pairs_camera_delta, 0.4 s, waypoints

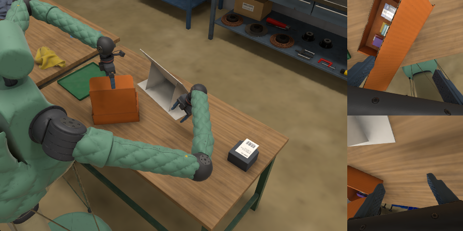R 24 -6 1910, -51 56 65, 55 80 -25, 80. L -334 -187 1802, 0 74 67, 37 63 -69, 110. Base. Camera 2251, 1 -70 -71

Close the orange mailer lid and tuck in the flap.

R: position x=+0 y=+0 z=+0 | L: position x=-2 y=+22 z=+32 rotation rx=-1.1 ry=+0.3 rz=-0.2 grip=-4 | base forward=+0 left=+0 turn_left=+0.0
